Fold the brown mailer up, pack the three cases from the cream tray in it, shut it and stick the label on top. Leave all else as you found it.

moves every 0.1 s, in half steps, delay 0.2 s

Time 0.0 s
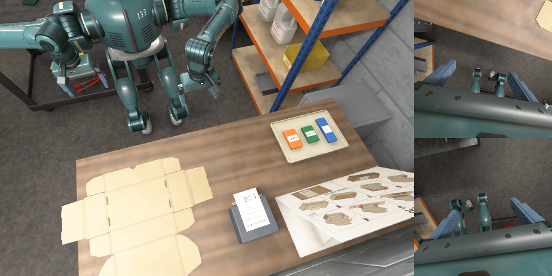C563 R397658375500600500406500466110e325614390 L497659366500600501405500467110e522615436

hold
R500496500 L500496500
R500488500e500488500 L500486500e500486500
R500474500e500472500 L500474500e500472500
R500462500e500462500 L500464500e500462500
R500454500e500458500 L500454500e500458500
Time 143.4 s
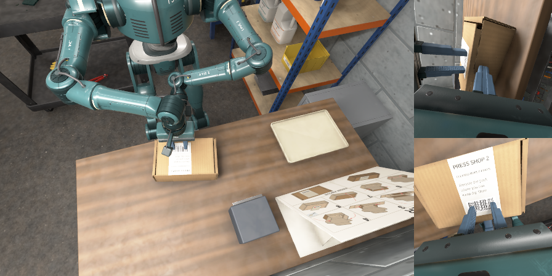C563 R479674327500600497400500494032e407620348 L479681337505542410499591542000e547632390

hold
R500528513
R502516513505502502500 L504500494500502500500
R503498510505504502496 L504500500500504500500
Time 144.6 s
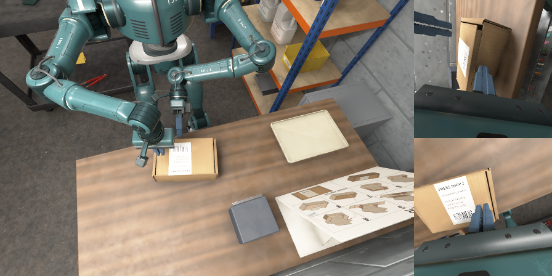C563 R460667315500600500400500497000e394617348 L478678339503553415499585553000e549629390

R486530489 L496496495
hold
hold
R500500500
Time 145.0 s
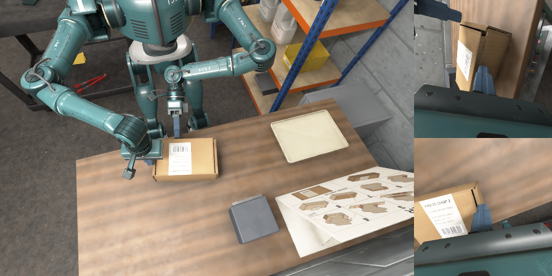C563 R456673312500600500400500497000e391619348 L476677338503557418498582557000e548627389

R500502500
R500510500 L497500499
R498518501 L496500495
R497522499500498500500 L493500495
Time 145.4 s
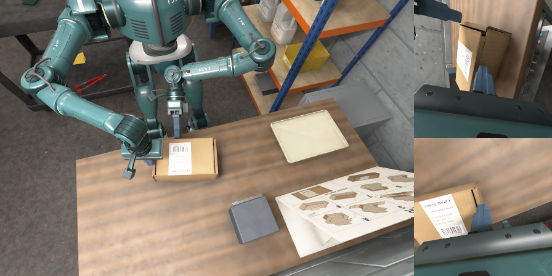C563 R456673312500600500400500497000e391619348 L476677338503557418498582557000e548627389

R497522499 L495500494500498500500
L497500490e493490495
L499500485e496488495
L500498487e499494498
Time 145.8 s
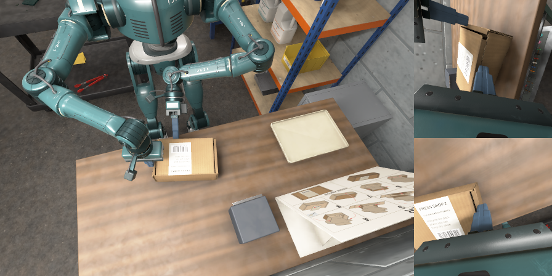C563 R455676312500600500400500496000e391621348 L475677337503557418498582557000e546627388

L500494487500500500500e500498500
L500490487
L500488491
L500488496
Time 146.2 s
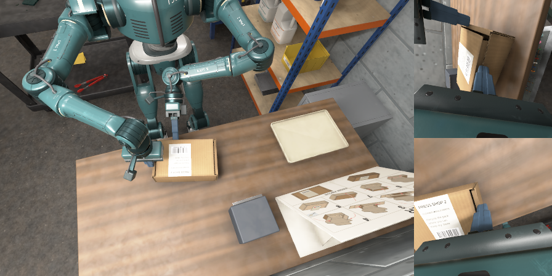C563 R455676311500600500400500496000e391621348 L475676335503558418498582558000e546626388

L500490500
L500492513
L499496525
L500500518
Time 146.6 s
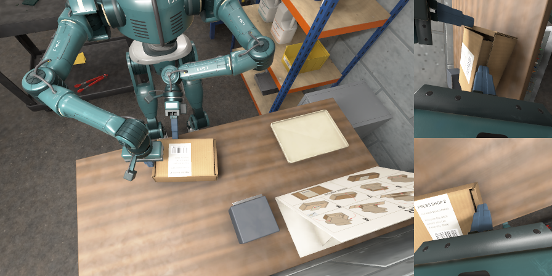C563 R455676311500600500400500496000e391621348 L475674335503558418498582558000e546625388

hold
L500500500
hold
R498506501 L504500500501502502510
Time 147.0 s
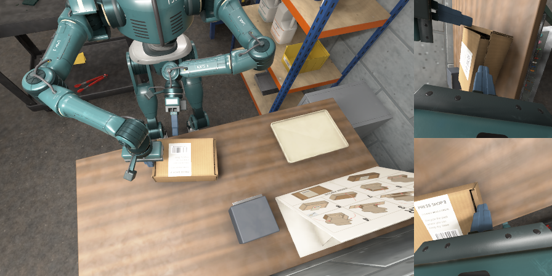C563 R455676311500600500400500496000e391621348 L475674338503557418498582557000e546625388

R497486499504504498500 L538498504505506506507
R495466498505510493511 L571496510508510512510
R491468504509524482500 L589494515510514515500
R484492512517538470520 L590494516510514517506e605472598
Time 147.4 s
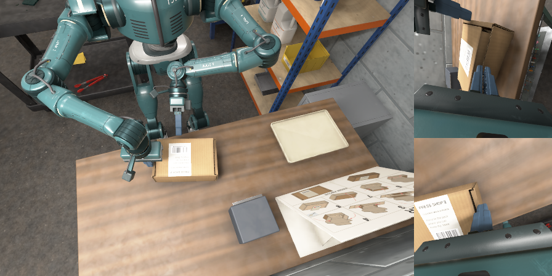C563 R455673311503600502400503500000e389620349 L483673339497560420496580560008e557624395

R479508512520544464500e426524518 L589494515510514517500
R478508510520546464513e425528525 L588496511512514516507
R481504511520546464500e429528528 L587502505514518520500
R480506510519544466508e432526530 L581504494516520523508
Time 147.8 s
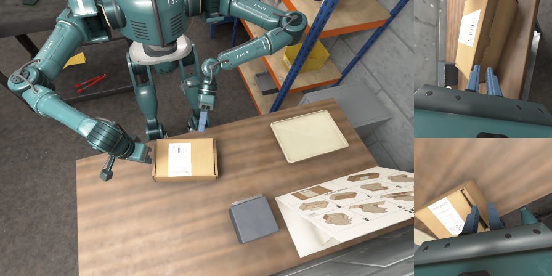C563 R451672314529595510408524532029e375625352 L502672343481565427493574567021e577618417

R486506507516534472500 L554506483515518522500
R493502503511522481500 L526504476510514517500
R495506503508518485500 L517510476510514515500
R495506503506518486500 L518510473510512515500
